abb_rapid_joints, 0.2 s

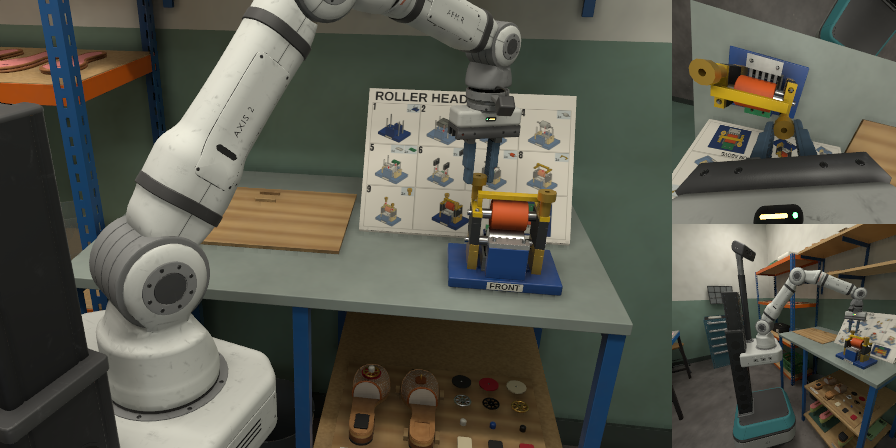R joints 27 32 81 0 67 117, 593 -272 177, 0 0 -100, -58 81 0, 27. Torso joints 417. Base. Camera -446 -480 547, 83 38 -41, 42 -91 1
MoveAbsJ [27.1,31.8,80.9,0.1,67.4,117.2], vmax, fine, tool0;
g_MoveTo 27.3;
Set_torso [417.3];
Set_base [0.0,0.0,0.0];

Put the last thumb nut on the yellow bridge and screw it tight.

MoveAbsJ [27.1,31.8,80.9,0.1,67.3,146.7], vmax, fine, tool0;
g_MoveTo 0.0;
Set_base [0.1,0.0,0.0];
